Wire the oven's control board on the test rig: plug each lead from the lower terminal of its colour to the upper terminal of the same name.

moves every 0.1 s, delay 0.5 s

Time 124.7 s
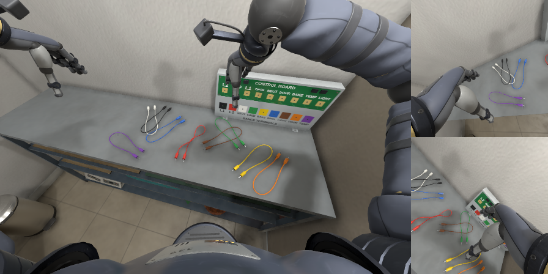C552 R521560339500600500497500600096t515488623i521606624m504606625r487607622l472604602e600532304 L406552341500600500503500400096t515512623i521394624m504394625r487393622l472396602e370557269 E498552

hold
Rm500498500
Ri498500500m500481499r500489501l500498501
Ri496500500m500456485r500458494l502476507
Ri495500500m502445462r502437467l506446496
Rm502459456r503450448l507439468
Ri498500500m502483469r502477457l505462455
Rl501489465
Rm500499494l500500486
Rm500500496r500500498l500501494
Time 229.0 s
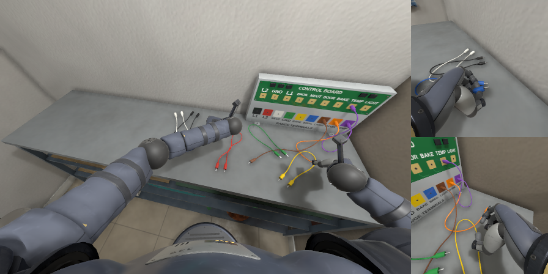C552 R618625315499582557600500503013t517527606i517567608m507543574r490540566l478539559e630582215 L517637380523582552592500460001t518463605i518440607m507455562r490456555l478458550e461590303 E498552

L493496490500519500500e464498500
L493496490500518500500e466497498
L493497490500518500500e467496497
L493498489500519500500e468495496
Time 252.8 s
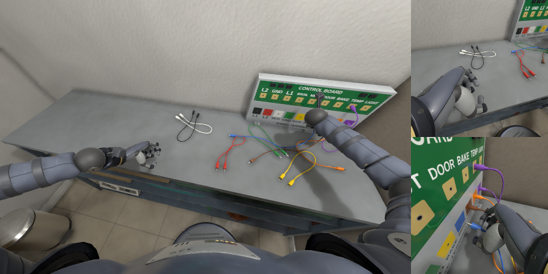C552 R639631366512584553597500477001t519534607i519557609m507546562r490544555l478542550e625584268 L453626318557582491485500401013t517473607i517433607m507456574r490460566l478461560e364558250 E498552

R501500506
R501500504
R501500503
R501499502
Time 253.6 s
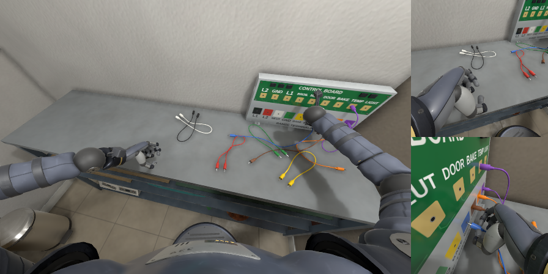C552 R639631370512584553597500477002t519534607i519557609m507546562r490544555l477542551e623585271 L453626318557582491485500401013t517473607i517433607m507456574r490460566l478461560e364558250 E498552

Rt503524483i506477481
Rt503527481i506475479
Rt504529478i507473476
hold
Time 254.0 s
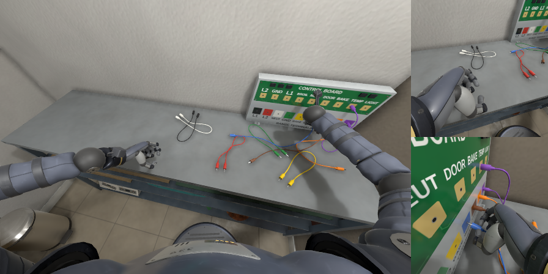C552 R639631371512584553597500477001t519534607i518557609m507546562r490543556l478542551e622585272 L453626318557582491485500401013t517473607i517433607m507456574r490460566l478461560e364558250 E498552

hold
R500500498
R499500495
R499501493t504527480i507474477
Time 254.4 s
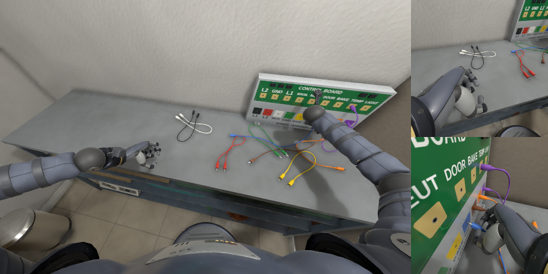C552 R639631371512584553597500477001t519535607i518557609m507546562r490543556l478542551e622585272 L453626318557582491485500401013t517473607i517433607m507456574r490460566l478461560e364558250 E498552

R499500493t503523483i506477481m500500499r500501499l500500499
R499500496t502519487i505480485m500500498r500501498l500501498
Rt501515491i504484489l500501499
Rt500514492i503485490m499500500
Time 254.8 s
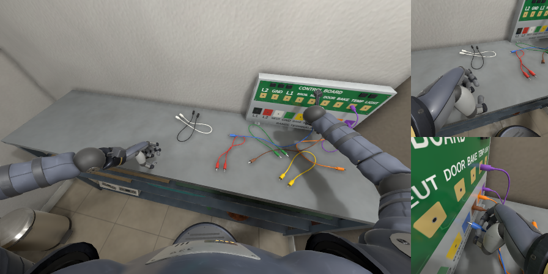C552 R639631370512584553597500477001t519535607i518557609m507546562r490543556l478542551e623585272 L453626318557582491485500401013t517473607i517433607m507456574r490460566l478461560e364558250 E498552

Rm500500501r499500500l500499501
hold
hold
R501503502m500499501r500499501l501500501
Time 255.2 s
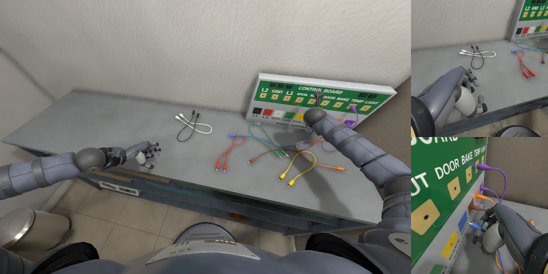C552 R638631368512584553597500477001t519535607i518557609m507546561r490544555l478542550e624585270 L453626318557582491485500401013t517473607i517433607m507456574r490460566l478461560e364558250 E498552

R502505504
R502504505
R501501505
R501500504
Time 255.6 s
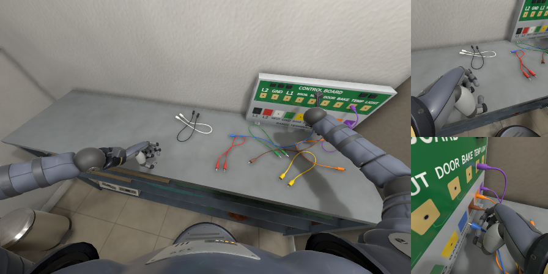C552 R638631368512584553597500477001t518535607i519557609m506546561r490544555l477542550e624585270 L453626318557582491485500401013t517473607i517433607m507456574r490460566l478461560e364558250 E498552

R501500503
R501500502
R500500502
hold
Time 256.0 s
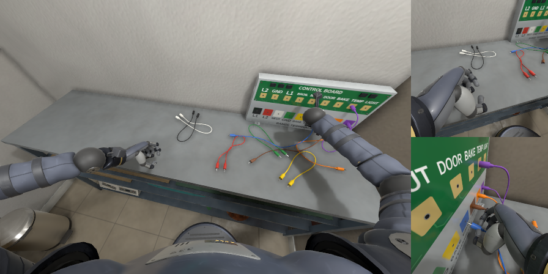C552 R639632370512584553597500477001t518534607i519557609m506545562r490543556l478542551e623585271 L453626318557582491485500401013t517473607i517433607m507456574r490460566l478461560e364558250 E498552

hold
R500498500t502515492
R500497500
R500497501t502516491i502484489
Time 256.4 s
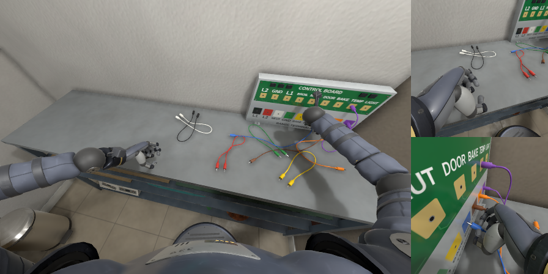C552 R640632371512584553597500477001t518535607i519557609m506545562r490543556l478542551e622586272 L453626318557582491485500401013t517473607i517433607m507456574r490460566l478461560e364558250 E498552

R500497501
R500496501t503518489i503483487e501496501
Rt503521487i504480485e501496501
Rt504523484i505478482
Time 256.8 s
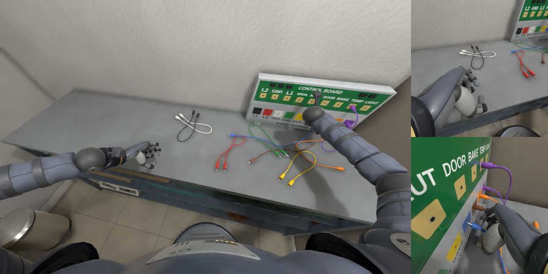C552 R640632371512584553597500477001t518535607i519557609m506545562r490543556l478542551e622586272 L453626318557582491485500401013t517473607i517433607m507456574r490460566l478461560e364558250 E498552

Rt504526482i506476480
Rt504528479i507474477
Rt504529478i507473476
hold
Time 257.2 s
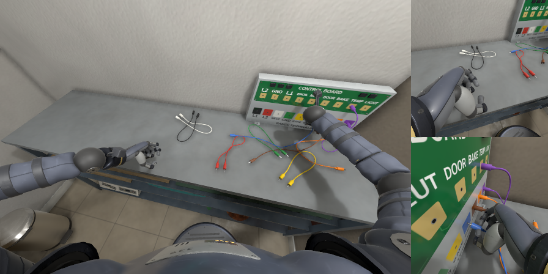C552 R639631371512584553597500477001t518535607i519557609m506545562r490543556l478542551e622585272 L453626318557582491485500401013t517473607i517433607m507456574r490460566l478461560e364558250 E498552

hold
hold
R501497501t504527479i507474477
R502495502500499500500t504525482i506476480
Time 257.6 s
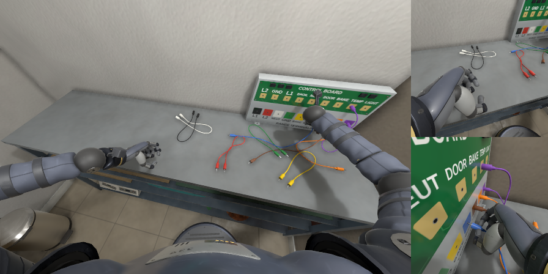C552 R639631371512584553597500477001t518535607i518557609m506545562r490543556l478542551e622585272 L453626318557582491485500401013t517473607i517433607m507456574r490460566l478461560e364558250 E498552

R502494504500498500500t504523484i506477482
R502494505501498500500t503522485i505478483
R502495507502500500500t503521486i505479484
R502497509503501499500
R501499509504502499500t504520487i505480485
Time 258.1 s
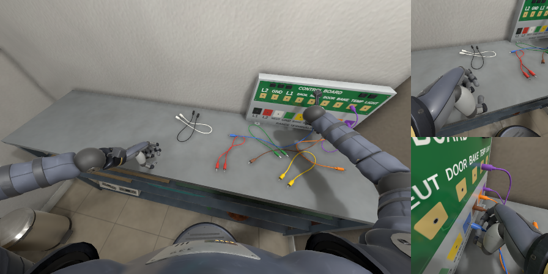C552 R639631371512584553597500478001t518535607i518557609m506545562r490543556l478542551e622585273 L453626318557582491485500401013t517473607i517433607m507456574r490460566l478461560e364558250 E498552

R501499509505502499500
R501499510505502499500
R501499512
R501500511502501500500
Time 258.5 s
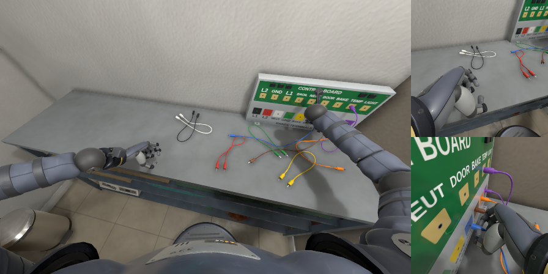C552 R640630373511584554598500479001t517535607i518557609m506545562r490543556l478542551e622584273 L453626318557582491485500401013t517473607i517433607m507456574r490460566l478461560e364558250 E498552

R501499510t504519489i505480486
hold
hold
hold
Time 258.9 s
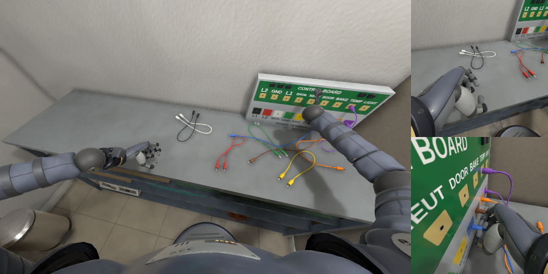C552 R640630375515580558597500476001t516535606i518557609m506545562r490543556l478542551e621586274 L453626318557582491485500401013t517473607i517433607m507456574r490460566l478461560e364558251 E498552

hold
hold
Rt504517491i504483488
Rt503515492i503484490
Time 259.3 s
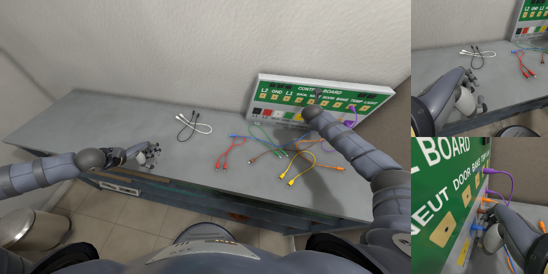C552 R641629376515580558597500475001t516535606i518557609m506545562r490543556l478542551e621586275 L453626318557582491485500401013t517473607i517433607m507456574r490460566l478461560e364558251 E498552

Rt503513493i503486491
R500500506
R500500504t504511495i502487492
R500500503t503508496i502490494
Rt501503499i500496498
Rt500499500i499500500
Rt500498500i499502500
R500501501t500496501i499503500
Rt500495500i499504499
Rt501496500i499507499m500499505r500498504l500498503
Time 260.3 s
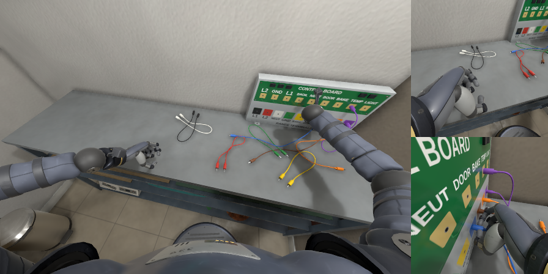C552 R641629376515580559597500475001t516534606i520557609m506545562r490543556l478542551e621586275 L453626318557582491485500401013t517473607i517433607m507456574r490460566l478461560e364558250 E498552

Rt501499500i499505499m500499506r500499504
R500499498t501498500i499504499m500500506r500498507l501498506
R495493492m500500506r500499506l501500504
R489487484500499500500t501498500m500500506r500500505l501500502
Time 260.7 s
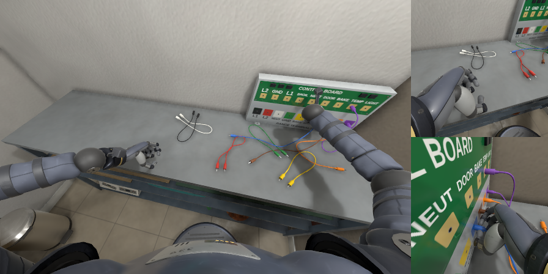C552 R641629376515579559597500475005t515532606i519560609m506545562r490543556l478542551e621586274 L453626318557582491485500401013t517473607i517433607m507456574r490460566l478461560e364558250 E498552

R479484477500494500500r500500503l500500502
R471486475500488500500e520484475
R470490478499483500500l500500502
R472494482499481500500
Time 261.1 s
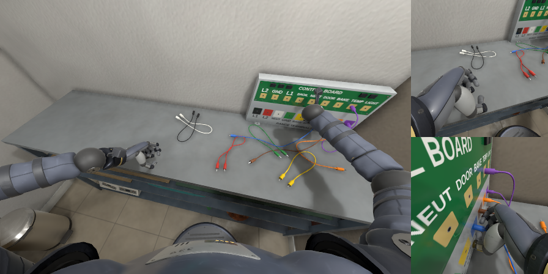C552 R641629376515579559597500476011t516529606i517566608m506544568r490541560l478540554e621586274 L453626318557582491485500401013t517473607i517433607m507456574r490460566l478461560e364558250 E498552

R473496484499480500500l501500501
R473497484500480500500
R472497484500481501500
R472497485499481501500
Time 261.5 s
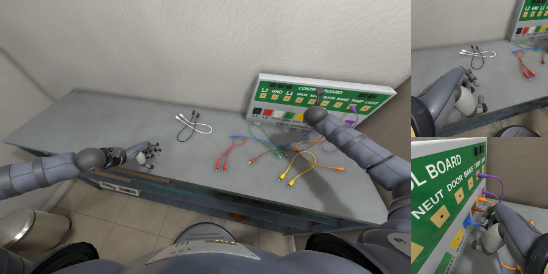C552 R632623367510579560599500484013t517527606i517567608m506544574r490541565l478540558e627582266 L453626318557582491485500401013t517473607i517433607m507456574r490460566l478461560e364558250 E498552

R472498486499481500500
R471499486500481500500
R470500486500480500500
R471500486499480500500
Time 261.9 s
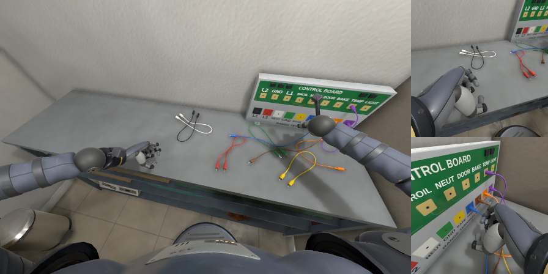C552 R619621360493580560599499513013t517527606i517567608m506544574r490540566l479540559e633574256 L453626318557582491485500401013t517473607i517433607m507456574r490460566l478461560e364558250 E498552

R470499486499481500500
R470500487500481500500
R470501487500481500500
R469501488500481500500
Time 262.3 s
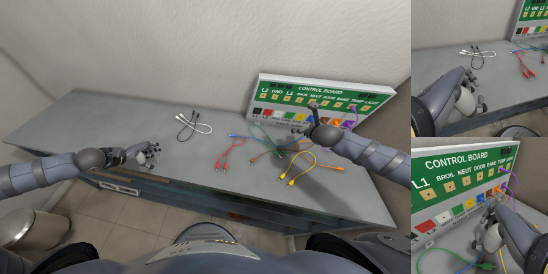C552 R606620353477580555592500539013t517527606i517567608m506544574r490540566l479540559e636567250 L453626318557582491485500401013t517473607i517433607m507456574r490460566l478461560e364558250 E498552

R469501488500481500500
R469501488499481500500
R469501488499481500500
R468501488500480500500
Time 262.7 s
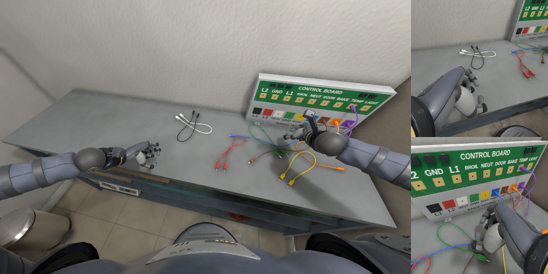C552 R593620347462581546577500564013t517527606i517567608m506544574r490540566l479540559e638561247 L453626318557582491485500401013t517473607i517433607m507456574r490460566l478461560e364558250 E498552

R469502488500480500500
R469502489500481500500
R469502489500481500500
R468502489500481500500
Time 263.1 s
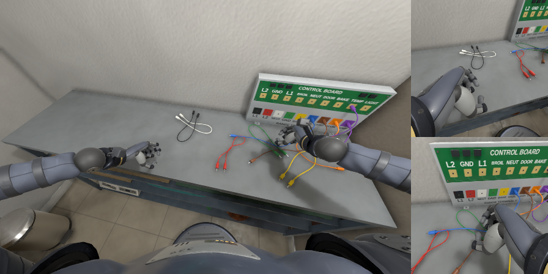C552 R579621341452581533556500583013t517527606i517567608m506544574r490540566l479540559e638560246 L453626318557582491485500401013t517473607i517433607m507456574r490460566l478461560e364558250 E498552

R469502489500481500500
R469502490500481500500
R469502490500481500500e495510515
R469503490500481499500
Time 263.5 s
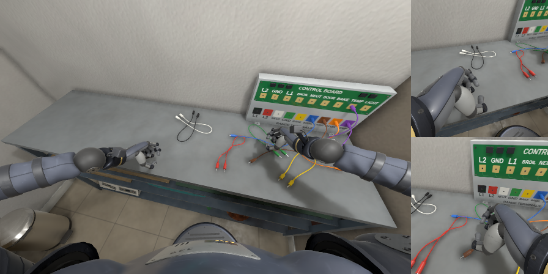C552 R565622336445581517530500595013t517527606i517567608m506544574r490540566l479540559e638562247 L453626318557582491485500401013t517473607i517433607m507456574r490460566l478461560e364558250 E498552

R469503490500481499500
R468503489500481500500
R465503488500482500500
R461504487500485500500
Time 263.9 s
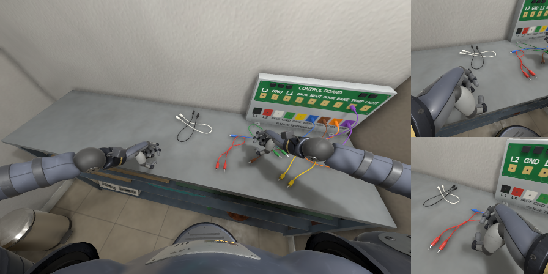C552 R551623331442581501502500600013t517527606i517567608m506544574r490540566l479540559e636567251 L453626318557582491485500401013t517473607i517433607m507456574r490460566l478461560e364558250 E498552

R463504487500491500500
R469503489
R482501493
R495500498501500500500
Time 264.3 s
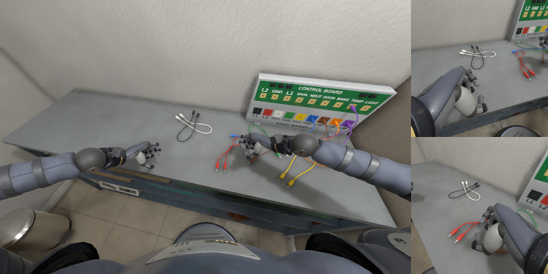C552 R538624326444582485474500597013t517527606i517567608m506544574r490540566l479540559e633573259 L453626318557582491485500401013t517473607i517433607m507456574r490460566l478461560e364558250 E498552

R501500500
R501500500500500500500
B500500501
B500500510
